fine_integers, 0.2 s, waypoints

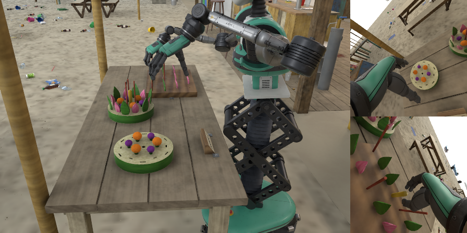R 589 -314 90, 15 -16 -98, 73 69 0, 29, tips 15 25 125, 23 69 125, 7 69 125, -10 40 66, -21 39 60. L 349 400 281, -1 0 -100, -94 -34 0, 96, tips 15 12 123, 21 -106 124, 4 -106 125, -13 -107 122, -28 -104 102. Base. Camera 167 1362 612, 15 -88 -45, -99 -17 0
58870,-31379,8967,11663,26994,-1250,2938,1529,2478,12458,2346,6920,12543,653,6911,12516,-979,4048,6573,-2145,3890,5950,34922,40045,28091,-25758,17982,102,9600,1509,1199,12309,2107,-10567,12423,400,-10621,12529,-1251,-10689,12155,-2811,-10441,10219,0,0,0

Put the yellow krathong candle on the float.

58901,-31336,7409,11685,27070,-1236,2245,1529,2928,12459,2346,6520,12543,653,6511,12516,-981,4049,6583,-2124,3891,5956,34940,40047,28089,-25759,17980,103,9600,1509,1199,12309,2106,-10567,12423,400,-10621,12529,-1251,-10689,12155,-2811,-10441,10220,2,-15,-1
